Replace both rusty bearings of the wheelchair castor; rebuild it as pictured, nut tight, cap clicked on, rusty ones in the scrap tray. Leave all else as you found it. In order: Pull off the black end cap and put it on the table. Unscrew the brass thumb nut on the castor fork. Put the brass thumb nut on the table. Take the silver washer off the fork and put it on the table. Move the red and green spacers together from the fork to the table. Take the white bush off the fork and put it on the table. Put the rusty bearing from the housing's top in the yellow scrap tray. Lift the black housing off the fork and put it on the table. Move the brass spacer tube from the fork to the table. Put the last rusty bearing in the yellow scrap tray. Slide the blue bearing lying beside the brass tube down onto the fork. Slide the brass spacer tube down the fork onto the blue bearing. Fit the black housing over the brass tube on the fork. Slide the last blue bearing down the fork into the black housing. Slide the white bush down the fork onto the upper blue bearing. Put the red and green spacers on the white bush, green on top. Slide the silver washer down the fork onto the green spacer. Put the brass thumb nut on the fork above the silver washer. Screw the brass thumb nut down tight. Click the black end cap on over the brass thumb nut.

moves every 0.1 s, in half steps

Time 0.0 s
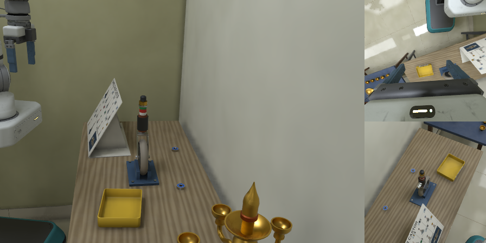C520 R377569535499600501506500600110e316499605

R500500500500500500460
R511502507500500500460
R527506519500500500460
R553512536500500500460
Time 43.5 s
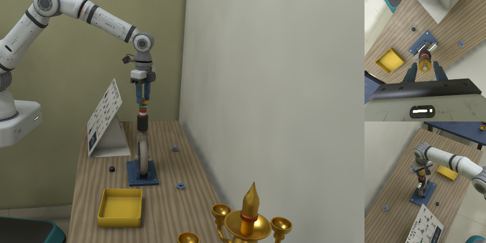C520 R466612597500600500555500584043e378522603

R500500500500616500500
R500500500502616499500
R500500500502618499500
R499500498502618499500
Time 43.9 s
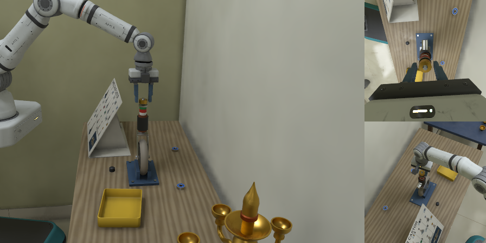C520 R466612597500600500599500517043e378522603

R498498501502618499500
R498498501502616499500
R500498500500616500500
R500500500501616502500
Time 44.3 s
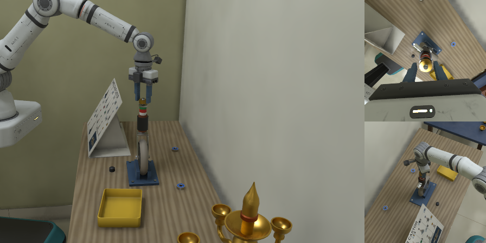C520 R466611597500600500579500439043e378522603

R500500500502612499500
R500500500502592499500
R500500500500566500460
R500500500500538500460
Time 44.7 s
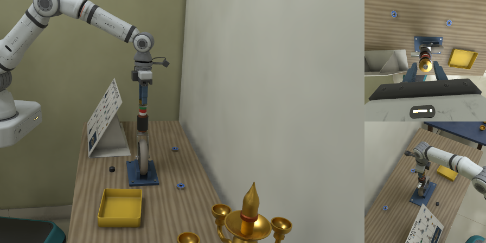C520 R466612597500600500526500404043e378522603

R500500500500518500460
R498498501500506500464
hold
hold
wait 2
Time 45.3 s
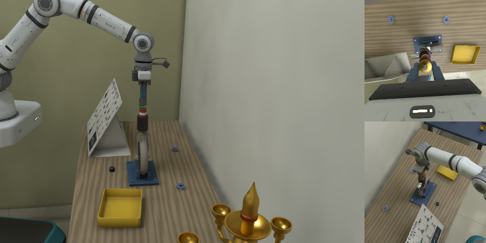C520 R466612597500600500518500402033e378522603

R498498501500476500500
R498498501500448500500
R498498501500418500500
R498498501498396501500
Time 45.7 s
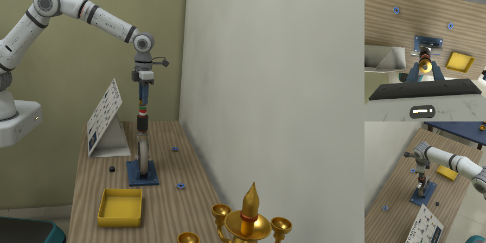C520 R466612597500600500540500408033e378522603

R498498501498384501500
R498498501498382501500
R498498501498382501500
R498498501497382499500
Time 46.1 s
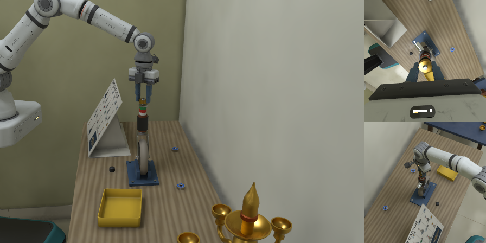C520 R466612597500600500594500465033e378522603

R498498501499382498500
R498498501500382500500
R498496501500382500500
R500496500499384498500
